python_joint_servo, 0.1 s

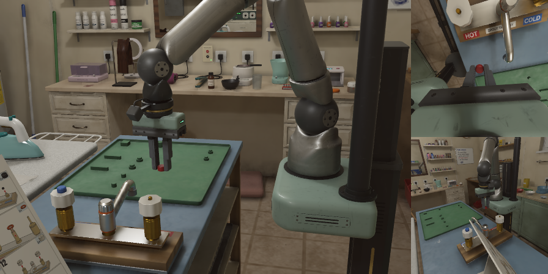R joints -41 17 1 109 -1 55 -40, 379 310 167, 0 0 -100, 99 -12 0, 19. Torso joints 525. Base. Camera 48 1176 538, 24 -92 -32, -97 -24 -3
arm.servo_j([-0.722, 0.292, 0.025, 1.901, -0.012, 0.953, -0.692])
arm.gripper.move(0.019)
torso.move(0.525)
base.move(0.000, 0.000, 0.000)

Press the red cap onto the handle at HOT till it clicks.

arm.servo_j([-0.787, 0.352, 0.054, 1.777, -0.023, 1.013, -0.597])
arm.gripper.move(0.011)
